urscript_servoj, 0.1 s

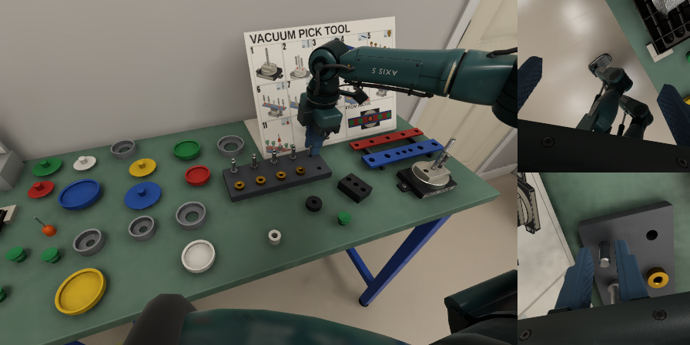R joints 93 48 -102 82 -86 81 -57, 530 -303 50, 0 1 -100, -100 0 0, 22. L joints 89 106 -63 119 -77 113 -120, 252 479 217, 1 1 -100, 70 -71 0, 110. Torso joints 398. Base. Head -18 45. Camera 107 -25 448, 67 -22 -71, -31 -95 0
servoj([1.6284, 0.8446, -1.7726, 1.4265, -1.5039, 1.4191, -0.9975]) # right
rq_move(205) # right
servoj([1.5579, 1.8538, -1.0947, 2.0726, -1.3397, 1.9658, -2.0984]) # left
rq_move(0) # left
set_torso([0.398])
set_base([0.000, 0.000, 0.0000])
set_head([-0.3145, 0.7870])

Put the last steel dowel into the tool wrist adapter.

servoj([1.6165, 0.8483, -1.7754, 1.4312, -1.5112, 1.3997, -0.9971]) # right
rq_move(203) # right
servoj([1.5585, 1.8533, -1.0938, 2.0722, -1.3392, 1.9669, -2.0978]) # left
set_base([0.000, 0.000, 0.0001])
set_head([-0.3129, 0.7870])
